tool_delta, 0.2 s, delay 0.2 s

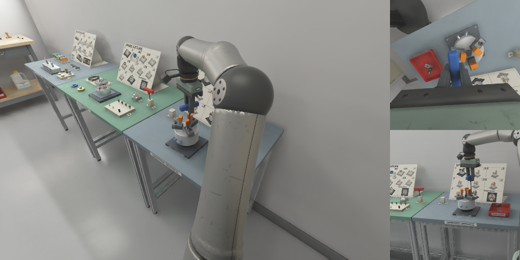R -21 380 629, 0 100 0, -54 0 84, 17. Camera 607, 0 61 79, 100 0 0

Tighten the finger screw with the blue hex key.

R499500501500500439491
